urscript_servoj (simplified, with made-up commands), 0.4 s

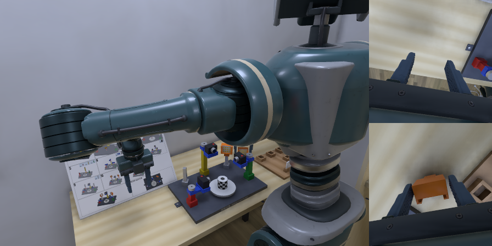R joints 79 32 -124 91 -117 55 114, 458 -207 41, 16 -13 -98, -64 -77 0, 65. L joints 95 81 -122 117 78 -66 37, 341 380 162, 0 0 -100, -3 -100 0, 56. Torso joints 477. Base. Camera -294 522 662, 81 -43 -40, -49 -87 -6
right: servoj([1.3779, 0.5609, -2.1700, 1.5804, -2.0395, 0.9553, 1.9899])
right: rq_move(105)
left: servoj([1.6587, 1.4178, -2.1278, 2.0425, 1.3541, -1.1486, 0.6405])
left: rq_move(125)
set_torso([0.477])
set_base([0.000, 0.000, 0.0000])

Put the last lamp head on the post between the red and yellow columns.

right: servoj([1.3793, 0.5624, -2.1690, 1.5828, -2.0389, 0.9572, 1.9894])
right: rq_move(158)
set_base([0.000, 0.000, -0.0003])
